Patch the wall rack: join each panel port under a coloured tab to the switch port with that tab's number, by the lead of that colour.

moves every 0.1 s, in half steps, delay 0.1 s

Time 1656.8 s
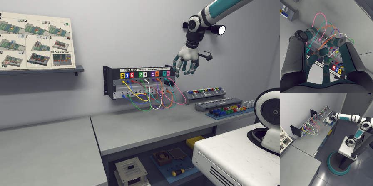C516 R562527453496588547400500492083t500448653i515494644m528539653r471540653l498500633e605448333

Rt500479494i540487493l451484495
Rm505507497l476492494
hold
Ri503499499
Rt500501500
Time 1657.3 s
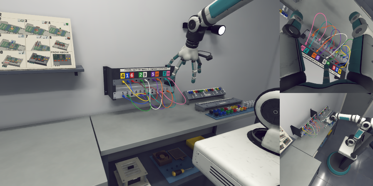C516 R562527453496588547400500492158t500409646i584472647m553572647r448572647l416473647e605448333

hold
hold
hold
hold
hold
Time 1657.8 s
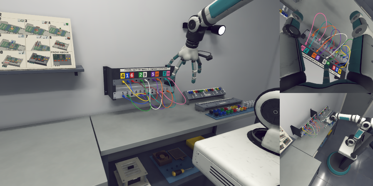C516 R562527453496588547400500492158t500410646i586472646m553573647r448572647l415472647e605448333

hold
hold
hold
hold
hold
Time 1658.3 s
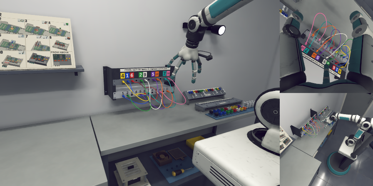C516 R562527453496588547400500492158t500410646i586472646m553573647r448572647l415472647e605448333

done
